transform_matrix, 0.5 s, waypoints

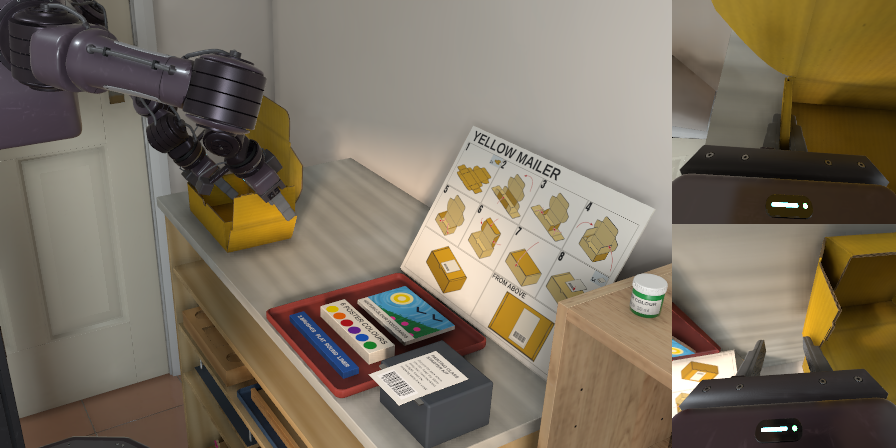R 457 -160 118, 54 13 -83, -5 99 12, 54. L 475 141 28, 64 -1 -77, -2 -100 0, 9. Base. Camera -124 -1415 748, 44 79 -44, 87 -49 0
right matrix: -0.841 -0.053 0.538 0.457 0.023 0.991 0.133 -0.160 -0.540 0.124 -0.832 0.118; gripper: 0.054
left matrix: 0.772 -0.016 0.635 0.475 -0.016 -1.000 -0.007 0.141 0.635 -0.005 -0.772 0.028; gripper: 0.009
base: 0.000 0.000 0.000

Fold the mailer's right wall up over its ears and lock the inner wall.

right matrix: -0.839 0.029 0.544 0.466 0.026 1.000 -0.013 -0.092 -0.544 0.004 -0.839 0.122
left matrix: 0.763 -0.017 0.646 0.474 -0.015 -1.000 -0.010 0.139 0.646 -0.002 -0.764 0.021; gripper: 0.007
